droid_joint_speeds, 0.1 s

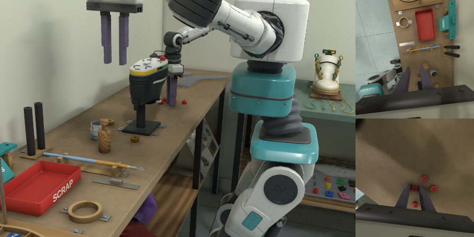R joints 88 53 -105 111 -97 75 23, 418 -242 15, 0 0 -100, 58 -81 0, 29. L joints 130 67 -105 103 111 -108 -53, 396 363 296, 0 0 -100, 100 0 0, 30. Torso joints 344. Base. Camera -19 1282 485, 24 -91 -32, -96 -27 4

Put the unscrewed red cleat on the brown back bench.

[0.03, 0.01, 0.02, 0.02, 0.03, 0.04, 0.00, 0.73, 0.00, 0.00, 0.00, 0.00, 0.00, 0.00, 0.00, 0.77, 0.001, 0.000, 0.000, 0.00]
